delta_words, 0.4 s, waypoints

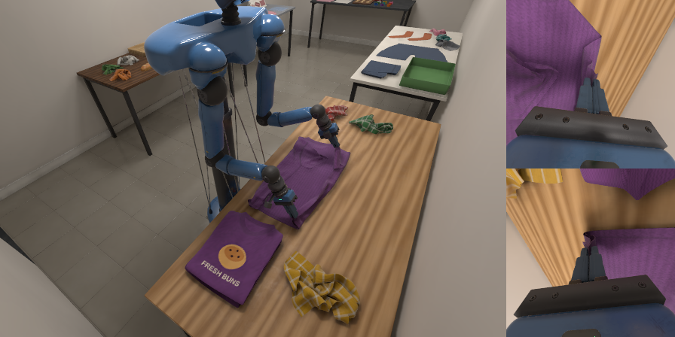R 147 938 695, 45 84 -29, -71 54 46, 6. L 420 883 1114, 53 84 -16, 76 -55 -35, 4. Base. Camera 1798, -3 68 73, 100 4 0

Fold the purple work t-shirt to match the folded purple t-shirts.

R left 14 down 7 away 9 tipnear 2 tipright 3 close 6 L left 43 down 17 away 26 tipnear 2 ccw 7 tipright 3 close 4 B500500500
